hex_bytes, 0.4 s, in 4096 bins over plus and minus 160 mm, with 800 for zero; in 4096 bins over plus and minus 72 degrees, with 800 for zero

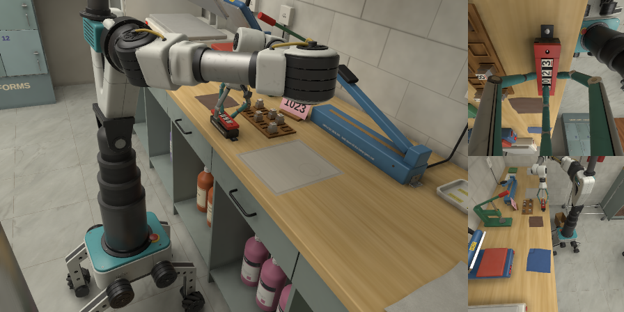R 8 511 1032, -18 93 32, -98 -19 0, 36, tips 0 -28 199, 26 17 199, -13 7 196. Base. Camera 1424, 5 55 83, 100 -8 0

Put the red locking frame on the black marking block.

7F78007D3800800800C4280076781A8938B482A7DE80F7FF800800800
